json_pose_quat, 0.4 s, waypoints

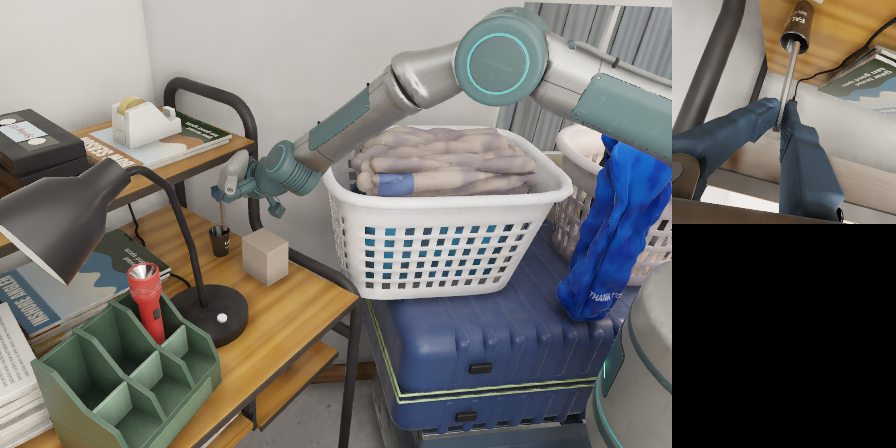R 920 125 172, 85 -8 -53, 8 100 -3, 8. Camera 207 742 685, 48 -70 -53, -80 -59 6
{"arm": {"position": [0.920, 0.125, 0.172], "rotation": [0.485, 0.025, 0.874, -0.034], "gripper": 0.008}}

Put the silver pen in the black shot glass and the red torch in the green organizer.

{"arm": {"position": [0.940, 0.124, 0.159], "rotation": [0.484, 0.025, 0.874, -0.042], "gripper": 0.000}}
